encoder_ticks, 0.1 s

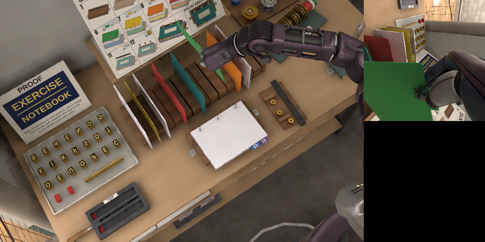R joints 101 43 -91 84 99 -47 -68, 640 -128 327, 70 -9 -71, 0 99 -13, 0, tips 13 34 103, 20 42 105, 5 42 105, -8 34 48, -18 34 44. Torso joints 687. Base. Camera 140 264 1413, 34 -18 -92, -64 -76 -9
3193,2538,1009,3000,3179,1511,1272,0,13,34,103,20,42,105,5,42,105,-8,34,48,-18,34,44,687,0,0,2048

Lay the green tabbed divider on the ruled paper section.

3201,2577,1003,3090,3138,1506,1217,0,19,68,82,14,24,96,3,26,94,-8,34,48,-18,34,44,687,0,0,2048
